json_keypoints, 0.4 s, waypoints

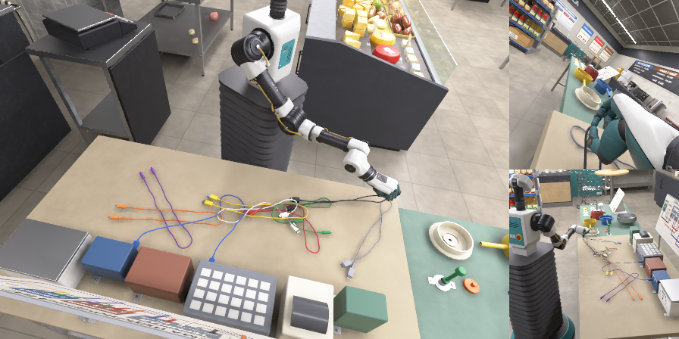R 720 -79 43, 44 11 -89, 87 22 45, 0, tips 17 38 107, 19 52 109, 6 45 63, -10 43 56, -22 41 51. Base. Camera 698 -947 910, -40 52 -75, 74 66 7
{"arm": {"points": [668.1, -92.7, 150.6, 711.7, -81.1, 38.9, 729.0, -76.8, 47.9], "thumb": [17.4, 38.2, 107.0], "index": [19.0, 51.6, 109.1], "middle": [6.4, 45.1, 62.8], "ring": [-9.7, 42.8, 55.8], "little": [-21.8, 41.5, 50.6]}, "base": [0.0, 0.0, 0.000]}

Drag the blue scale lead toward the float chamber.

{"arm": {"points": [668.8, -87.7, 142.6, 711.7, -79.9, 30.4, 729.4, -76.7, 39.2], "thumb": [18.1, 46.0, 103.0], "index": [21.0, 44.5, 103.7], "middle": [6.4, 45.2, 62.8], "ring": [-9.8, 43.0, 55.7], "little": [-21.3, 41.1, 51.2]}, "base": [0.0, 0.3, 0.001]}
